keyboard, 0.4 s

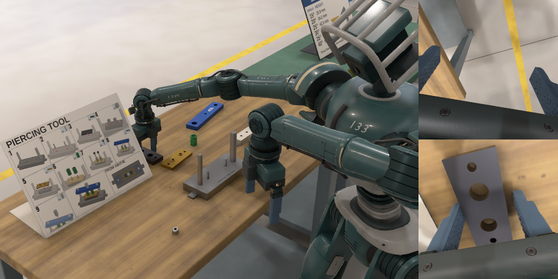R -221 1037 1667, -1 100 0, 64 1 77, 59. L 117 753 1000, 0 100 0, 37 0 -93, 110. Base. Camera 1052, 0 51 86, 100 0 0

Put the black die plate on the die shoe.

R> r1 x19
